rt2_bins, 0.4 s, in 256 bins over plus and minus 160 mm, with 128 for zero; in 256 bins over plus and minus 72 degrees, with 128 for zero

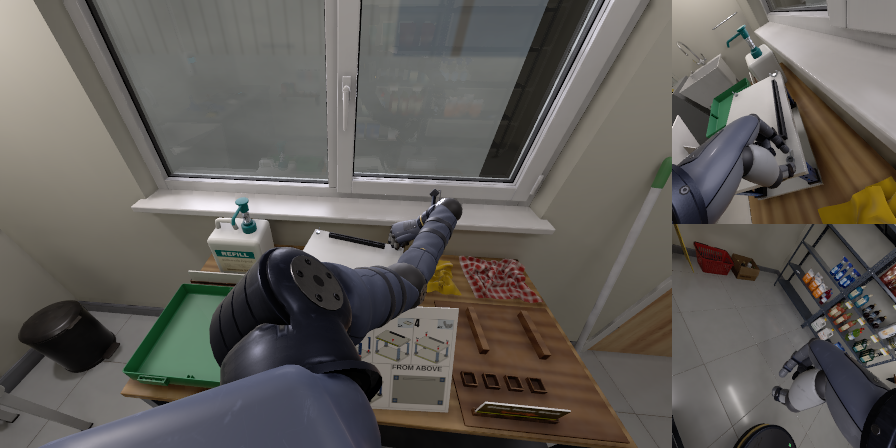R 588 -105 340, 0 -1 -100, 13 -99 1, 7, tips 15 31 125, 16 62 125, 6 44 75, -9 41 66, -21 39 59. L 481 620 223, 8 16 -98, 90 -44 0, 7, tips 15 -31 124, 15 -62 126, 6 -44 74, -10 -40 66, -21 -39 59. Base. Head 72 39. Camera 77 82 829, 24 74 -63, 95 -31 0

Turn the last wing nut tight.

0 128 128 128 128 128 128 237 128 128 128 128 128 128 128 128 128 128 128 128 128 128 128 128 129 123 129 127 92 238 128 128 128 128 128 128 128 128 128 128 128 128 128 128 128 128 128 128 128 128
